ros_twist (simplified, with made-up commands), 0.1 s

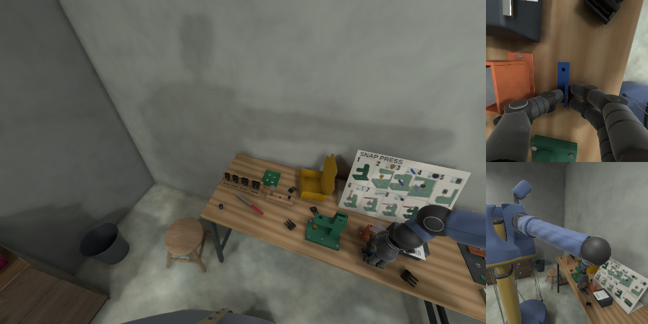R 539 -472 23, 15 -2 -99, -98 14 -15, 11, tips 0 -18 176, 15 16 177, -15 16 177. Base. Camera 134 8 881, 70 15 -70, 20 -98 -1

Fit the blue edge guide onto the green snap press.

twist: {linear: {x: 0.000, y: -0.001, z: 0.009}, angular: {x: 0.00, y: 0.00, z: 0.00}}
gripper: {position: 0.004}
thumb: {thumb_x: 0.000, thumb_y: 0.014, thumb_z: 0.000}
index: {index_x: 0.000, index_y: 0.000, index_z: 0.000}
middle: {middle_x: 0.000, middle_y: 0.000, middle_z: 0.000}
cmd_vel: {linear: {x: 0.000, y: 0.000}, angular: {z: 0.00}}
